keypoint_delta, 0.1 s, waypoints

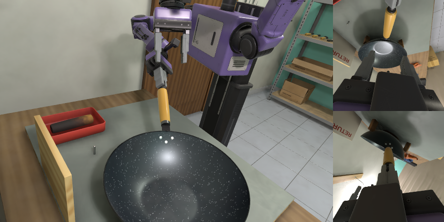R 30 288 661, 15 35 -93, 70 62 34, 4. L 41 174 584, 13 92 -38, 99 -9 13, 60. Base. Camera 463, 8 50 86, 99 -16 0

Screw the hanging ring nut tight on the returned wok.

R499500500499516505504483494 L500500501500499499500499499 B500500500
